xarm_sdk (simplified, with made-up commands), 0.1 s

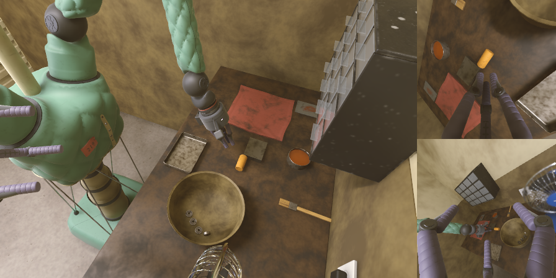R 437 -252 478, 83 55 -7, 54 -84 -12, 102. L 607 149 108, 49 0 -87, -44 -86 -25, 14. Camera 727 -358 767, -22 58 -78, 92 38 2
right.set_servo_cartesian([437.4, -251.8, 477.8, -121.3, -82.1, -25.7])
right.set_gripper_position(850)
left.set_servo_cartesian([606.8, 149.0, 107.5, -164.2, -24.9, -33.7])
left.set_gripper_position(119)

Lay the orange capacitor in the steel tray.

right.set_servo_cartesian([437.8, -251.7, 477.7, -121.3, -82.2, -25.7])
left.set_servo_cartesian([619.9, 149.9, 81.1, -164.2, -24.9, -33.7])
left.set_gripper_position(452)
